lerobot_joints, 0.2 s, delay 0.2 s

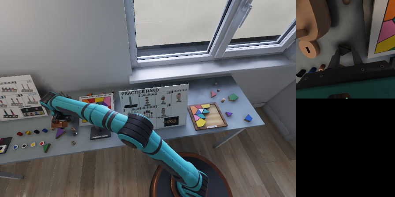R joints -39 35 71 0 73 -121, 771 583 26, 0 0 -100, -33 -94 0, 35. Camera 140 298 898, 51 -26 -82, -45 -89 1
{"j1.pos": -39.4, "j2.pos": 34.6, "j3.pos": 71.5, "j4.pos": -0.1, "j5.pos": 73.5, "j6.pos": -121.1, "grip.pos": 31}

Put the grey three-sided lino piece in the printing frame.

{"j1.pos": -39.4, "j2.pos": 34.3, "j3.pos": 70.7, "j4.pos": -0.1, "j5.pos": 74.6, "j6.pos": -121.1, "grip.pos": 29}
